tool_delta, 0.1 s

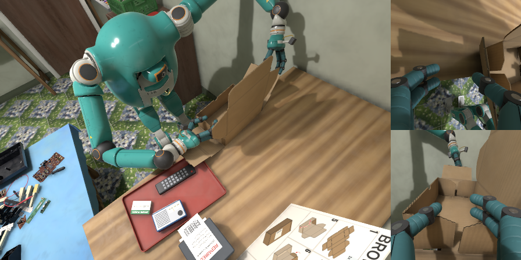R -39 612 466, 73 6 68, 68 -15 -71, 43, tips 0 -30 145, 12 29 147, -12 30 146. L 262 607 715, -11 80 -60, -77 -44 -46, 50, tips 0 34 145, 12 -33 147, -12 -33 146. Base. Camera 1523, -13 81 57, 99 16 0

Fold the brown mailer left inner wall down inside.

R497499500500500500502t500498501i500500500m500499501 L508532499500501500499t500500500i500500499m500500500 B500500500
